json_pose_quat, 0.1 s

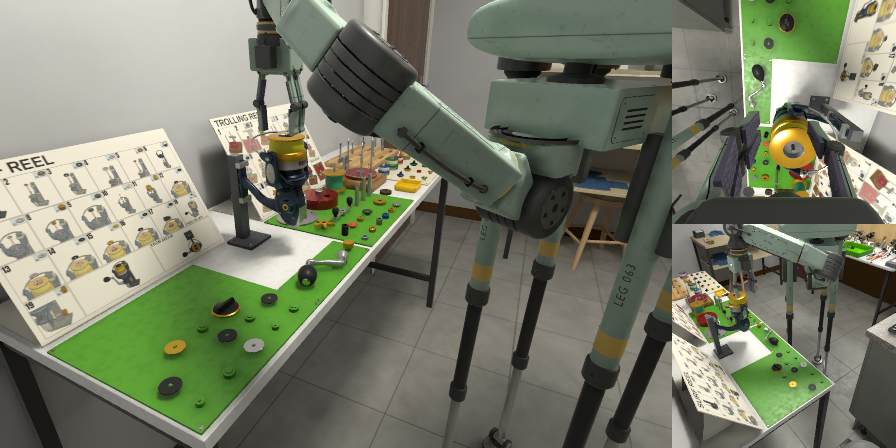R 500 -349 301, 0 -1 -100, 61 -79 1, 61. Base. Camera 791 367 431, -46 -79 -41, -87 50 1
{"arm": {"position": [0.500, -0.349, 0.301], "rotation": [0.004, 0.947, 0.322, -0.001], "gripper": 0.061}, "base": [0.000, 0.000, 0.000]}

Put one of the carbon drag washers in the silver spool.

{"arm": {"position": [0.528, -0.308, 0.276], "rotation": [0.000, 0.933, 0.359, -0.002], "gripper": 0.039}}
